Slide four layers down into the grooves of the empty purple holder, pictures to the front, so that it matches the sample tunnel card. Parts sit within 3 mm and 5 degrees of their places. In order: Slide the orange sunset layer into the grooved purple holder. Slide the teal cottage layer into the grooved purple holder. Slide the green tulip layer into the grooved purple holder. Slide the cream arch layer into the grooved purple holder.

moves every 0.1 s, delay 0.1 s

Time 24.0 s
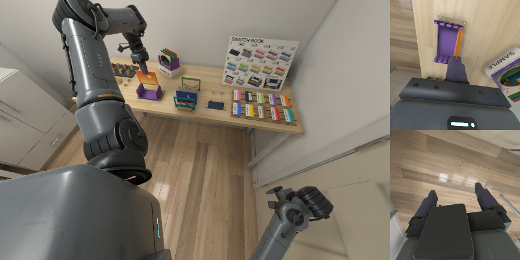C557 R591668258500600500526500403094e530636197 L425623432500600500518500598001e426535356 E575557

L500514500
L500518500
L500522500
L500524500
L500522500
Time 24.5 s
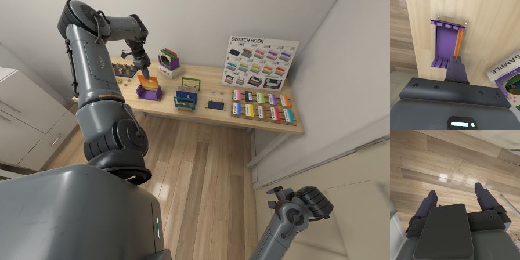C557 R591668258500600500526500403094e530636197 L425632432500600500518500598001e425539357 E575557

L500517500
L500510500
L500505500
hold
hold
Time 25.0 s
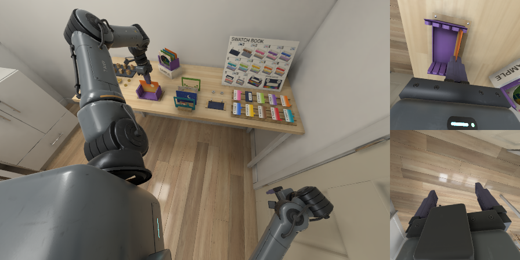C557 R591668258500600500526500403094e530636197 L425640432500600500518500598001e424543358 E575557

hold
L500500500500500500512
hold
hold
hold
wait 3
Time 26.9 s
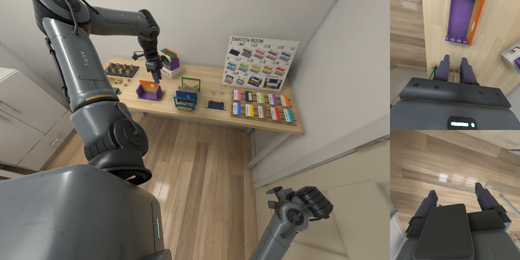C557 R591668258500600500526500403094e530636197 L449626416500600501519499598028e420531351 E575557

L554500465
L553500466499501500500
L551501467
L546501469
L533500478e510504507
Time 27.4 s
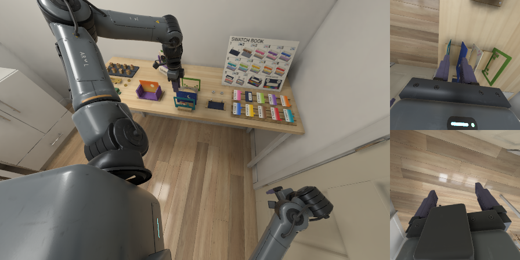C557 R591668258500600500526500403094e530636197 L478626397500600500519500598028e422532352 E575557

L518500488e509497503
L507500496e505496500
hold
hold
hold
L501504500
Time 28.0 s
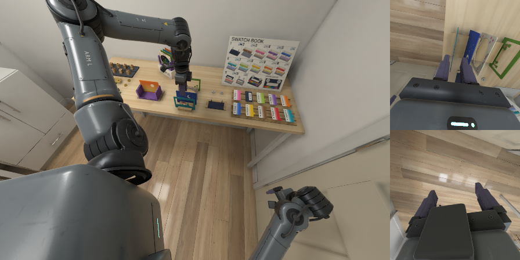C557 R591668258500600500526500403094e530636197 L485626392500600500519500598028e426532354 E575557

L501510500
L501521500
L500529499500500500483
L500525499
L500515500
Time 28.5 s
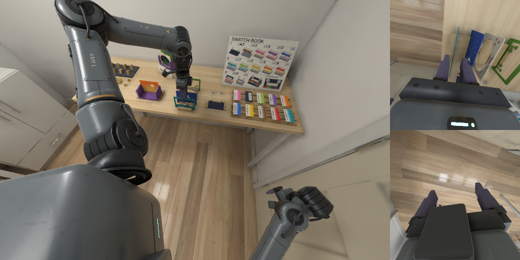C557 R591668258500600500526500403094e530636197 L486632392500600500519500598028e427536357 E575557

L500507501
hold
hold
L500500500500500500489
hold
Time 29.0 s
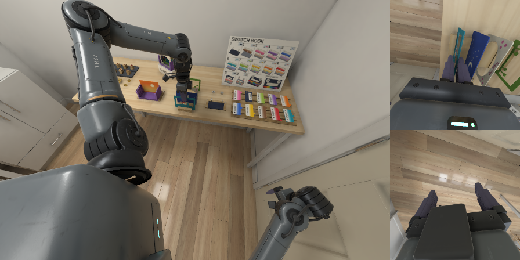C557 R591668258500600500526500403094e530636197 L486638392500600500519500598011e428538358 E575557

hold
hold
L500494500
L500486500
L500470500
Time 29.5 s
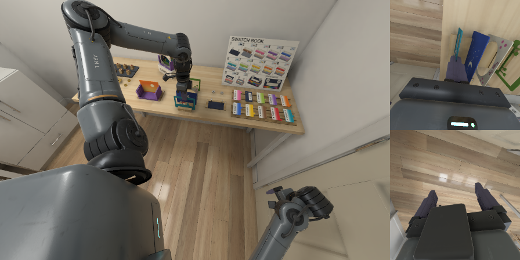C557 R591668258500600500526500403094e530636197 L486638392500600500519500598001e428538357 E575557

L499457500
L494451503e499467482
L487453508e500465479
L472466516e494476481
L457482524
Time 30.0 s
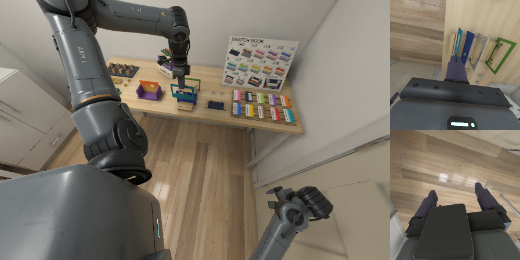C557 R591668258500600500526500403094e530636197 L483615394500600500519500598001e426525350 E575557

L448493529
L445498530500499500500
L445499531
L445500531
L445500531
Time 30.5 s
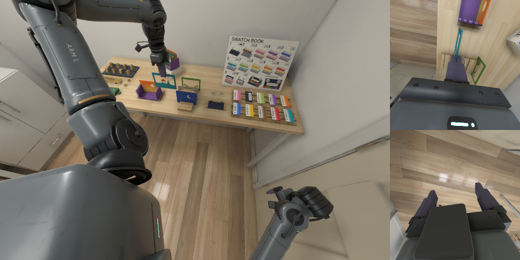C557 R591668258500600500526500403094e530636197 L455610409500600500519500598001e421521344 E575557

L446501530
L451503527
L458506524
L474516515
L489525507
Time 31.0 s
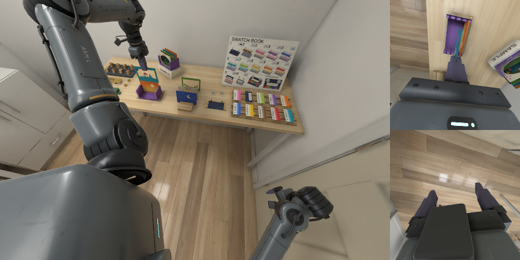C557 R591668258500600500526500403094e530636197 L429611424500600500519500598001e424525349 E575557

L497524502
R500500500 L499516500
L500507500
hold
hold
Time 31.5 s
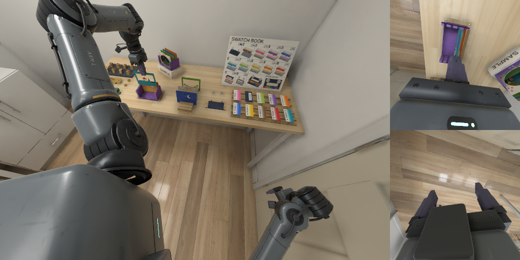C557 R591668258500600500526500403094e530636197 L424621427500600500519500598001e422531352 E575557

L501502499
L500504499500499500500
L500507500
L500508500
L500510500
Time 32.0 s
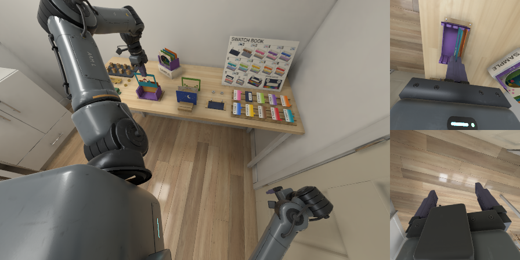C557 R591668258500600500526500403094e530636197 L424624427500600500518500598001e422532352 E575557

L500514500
L500519500
L500522500
L500523500
L500522500
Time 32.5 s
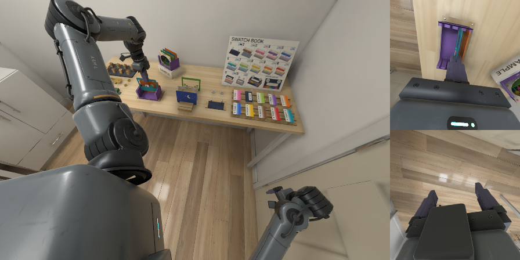C557 R591668258500600500526500403094e530636197 L424633427500600500518500598001e421536354 E575557

L500517500
L500510500
L500505500
hold
hold
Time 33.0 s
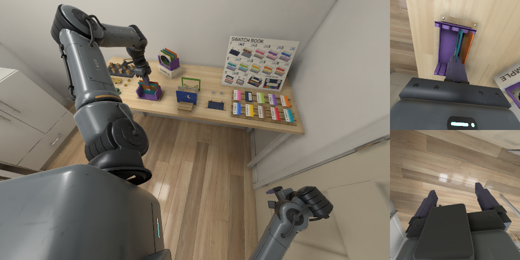C557 R591668258500600500526500403094e530636197 L424640427500600500518500598001e420540355 E575557

L500500500500500500512
hold
hold
hold
hold
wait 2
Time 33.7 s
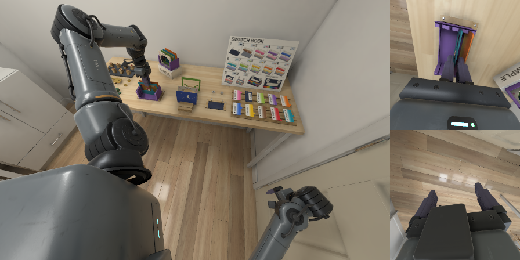C557 R591668258500600500526500403094e530636197 L424640427500600500518500598013e420540355 E575557

hold
L500493500
L500485500500500500515
L503473501
L509466501
L525474504
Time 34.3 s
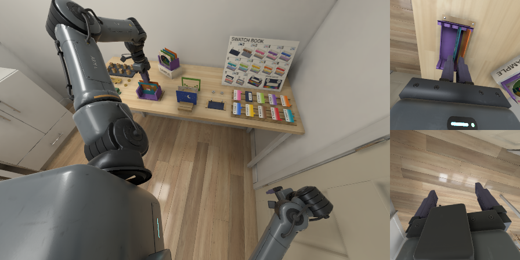C557 R591668258500600500526500403094e530636197 L425631427500600500518500598018e420537354 E575557

L543488506
L555497507
L561500508500501500500
L561501508
L559500509
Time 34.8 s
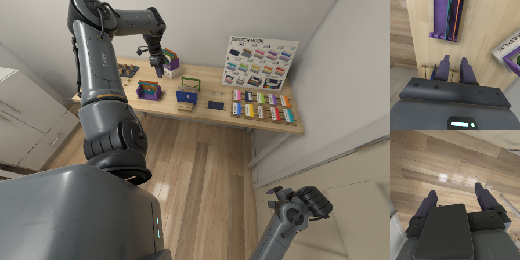C557 R591668258500600500526500403094e530636197 L452626430500600500519500598028e432536358 E575557

L556500508
L553500507
L551500507
L551500508
L548501507500501499500
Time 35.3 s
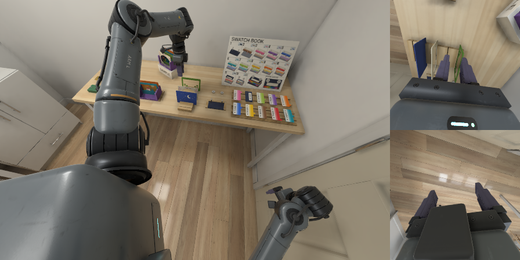C557 R591668258500600500526500403094e530636197 L482625435500600500519500598028e454540364 E575557

L534501504
L518501502
hold
hold
hold
